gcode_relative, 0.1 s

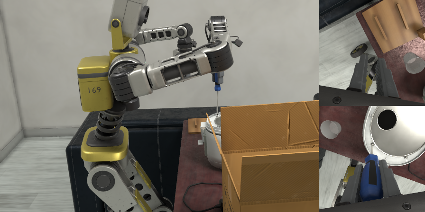R 380 42 322, -2 3 -100, 46 -89 -3, 24. L 290 390 243, -1 0 -100, 69 -73 0, 15. Base. Camera 128 -1618 817, 1 94 -33, 100 -4 -7

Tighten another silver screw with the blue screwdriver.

T1 G91 G1 X-2.0 Y3.0 Z0.0 A-1.5 B-0.5 C-1.0 S0.0
